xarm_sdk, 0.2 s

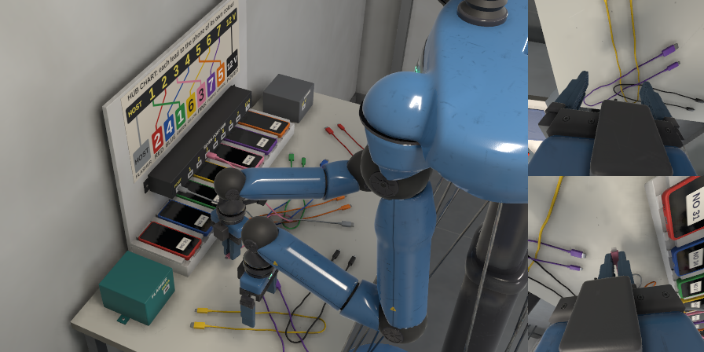R 476 60 849, 0 1 -100, 96 -29 0, 11. L 331 202 886, 0 0 -100, 0 -100 0, 94. Base. Camera -89 1055 2106, 33 -68 -66, -90 -44 1
right.set_servo_cartesian([475.7, 60.3, 849.3, 179.9, -0.4, 73.2])
right.set_gripper_position(102)
left.set_servo_cartesian([330.6, 201.9, 886.2, -180.0, -0.1, 0.0])
left.set_gripper_position(850)
base.move(0.0, 0.0, 0.0)

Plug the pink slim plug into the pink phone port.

right.set_servo_cartesian([448.7, 38.3, 859.1, 180.1, -0.2, 63.9])
right.set_gripper_position(2)
left.set_servo_cartesian([330.4, 201.8, 886.4, -180.0, -0.1, 0.0])
base.move(0.1, 0.0, 0.0)
